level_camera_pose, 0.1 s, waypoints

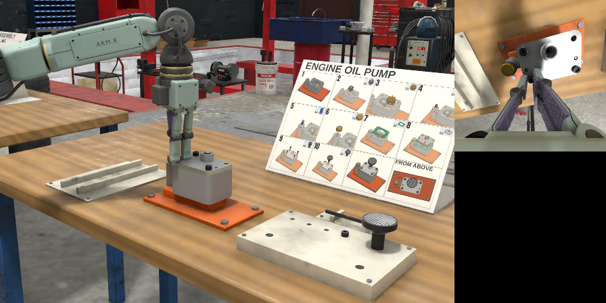R -96 303 1047, 0 100 -1, 58 -1 -82, 10. Base. Camera 420, 0 28 96, 100 -1 0
R476576512500600499558499418010 B500500500

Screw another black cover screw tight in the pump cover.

R476576512500600500573499431020
